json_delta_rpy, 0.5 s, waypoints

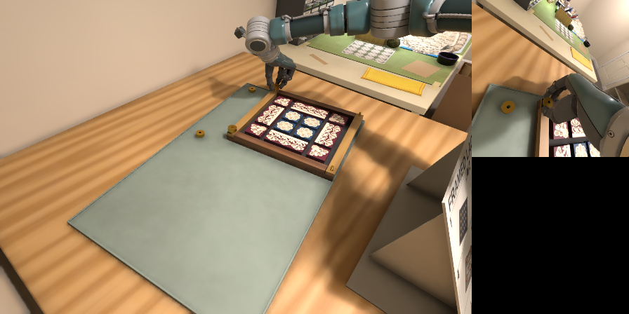R 568 -496 52, -2 -4 -100, -51 -86 5, 17, tips 17 31 124, 25 62 126, 6 63 125, -10 43 56, -22 41 51. Base. Camera 407 396 522, 23 -71 -66, -94 -34 3

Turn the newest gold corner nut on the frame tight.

{"arm": {"position": {"x": -0.6, "y": -0.7, "z": 11.6}, "rotation": {"roll": 0.0, "pitch": 0.1, "yaw": 24.2}, "grip": 0.21, "thumb": {"thumb_x": -0.3, "thumb_y": -2.5, "thumb_z": 0.4}, "index": {"index_x": -0.2, "index_y": 1.6, "index_z": 0.2}, "middle": {"middle_x": 0.1, "middle_y": 1.4, "middle_z": 0.4}, "ring": {"ring_x": -0.3, "ring_y": -0.6, "ring_z": 0.3}, "little": {"little_x": 0.4, "little_y": 0.0, "little_z": 0.0}}}
